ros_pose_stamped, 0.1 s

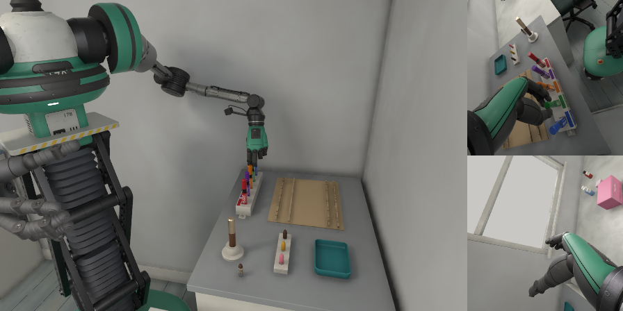R 535 -148 435, 59 79 17, 79 -53 -31, 96, tips 15 -12 123, 21 106 124, 4 106 125, -13 107 122, -28 104 102. L 254 538 114, -18 22 -96, -62 73 28, 10, tips 15 -34 124, 24 -61 126, 6 -57 124, -10 -42 56, -22 -42 51. Base. Camera 931 -231 610, -65 64 -42, 71 70 -4
right_pose: {position: {x: 0.5354, y: -0.1483, z: 0.4350}, orientation: {x: -0.613, y: -0.194, z: -0.622, w: 0.446}}
right_gripper: {position: 0.0960}
right_thumb: {thumb_x: 0.0150, thumb_y: -0.0120, thumb_z: 0.1231}
right_index: {index_x: 0.0211, index_y: 0.1056, index_z: 0.1242}
right_middle: {middle_x: 0.0040, middle_y: 0.1062, middle_z: 0.1253}
right_ring: {ring_x: -0.0125, ring_y: 0.1067, ring_z: 0.1216}
right_little: {little_x: -0.0281, little_y: 0.1044, little_z: 0.1022}
left_pose: {position: {x: 0.2544, y: 0.5376, z: 0.1144}, orientation: {x: 0.342, y: -0.929, z: -0.133, w: 0.048}}
left_gripper: {position: 0.0101}
left_thumb: {thumb_x: 0.0146, thumb_y: -0.0340, thumb_z: 0.1243}
left_index: {index_x: 0.0242, index_y: -0.0615, index_z: 0.1265}
left_middle: {middle_x: 0.0063, middle_y: -0.0568, middle_z: 0.1241}
left_ring: {ring_x: -0.0099, ring_y: -0.0424, ring_z: 0.0559}
left_little: {little_x: -0.0218, little_y: -0.0416, little_z: 0.0512}
base: {forward: 0.0000, left: 0.0000, turn_left: 0.000}

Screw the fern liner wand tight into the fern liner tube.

right_pose: {position: {x: 0.5350, y: -0.1485, z: 0.4351}, orientation: {x: -0.613, y: -0.194, z: -0.623, w: 0.446}}
left_pose: {position: {x: 0.2547, y: 0.5367, z: 0.1141}, orientation: {x: 0.454, y: -0.880, z: -0.126, w: 0.064}}
left_gripper: {position: 0.0111}
left_thumb: {thumb_x: 0.0152, thumb_y: -0.0335, thumb_z: 0.1238}
left_index: {index_x: 0.0242, index_y: -0.0640, index_z: 0.1259}
left_middle: {middle_x: 0.0063, middle_y: -0.0573, middle_z: 0.1236}
left_ring: {ring_x: -0.0104, ring_y: -0.0419, ring_z: 0.0564}
left_little: {little_x: -0.0210, little_y: -0.0412, little_z: 0.0508}
base: {forward: 0.0001, left: 0.0001, turn_left: 0.000}
